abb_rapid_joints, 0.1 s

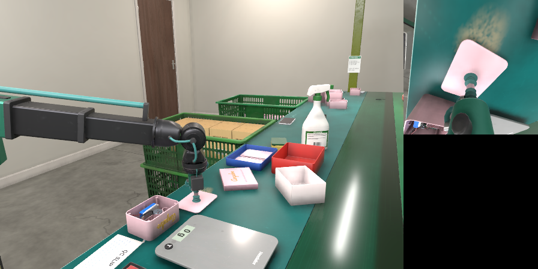R joints -33 81 153 153 0 -80 81, 700 423 2, 0 0 -100, 74 68 0, 0. Torso joints 575. Camera 1119 -194 407, -52 81 -27, 85 52 -4
MoveAbsJ [-33.1,80.5,153.1,153.1,-0.2,-80.5,80.6], vmax, fine, tool0;
g_MoveTo 0.0;
Set_torso [574.5];

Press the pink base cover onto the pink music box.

MoveAbsJ [-32.9,82.5,149.9,149.9,-0.2,-82.5,80.4], vmax, fine, tool0;
